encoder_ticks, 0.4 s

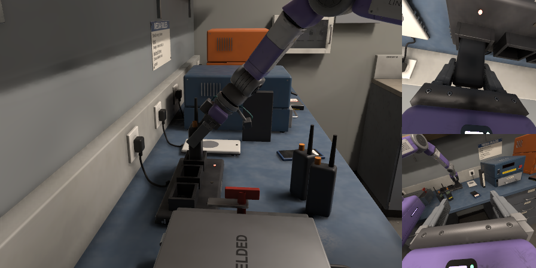R joints 28 45 4 118 68 69 18, 407 -74 276, 17 98 -7, 98 -17 -5, 94. L joints 50 53 -10 71 96 -24 -72, 337 754 117, 1 66 -75, -100 1 0, 60. Torso joints 392. Camera -557 631 446, 94 11 -33, 11 -99 -1
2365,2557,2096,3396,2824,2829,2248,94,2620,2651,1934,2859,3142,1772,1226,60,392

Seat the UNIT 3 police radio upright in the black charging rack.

2365,2557,2096,3396,2824,2829,2248,94,2621,2652,1934,2859,3141,1773,1227,82,392
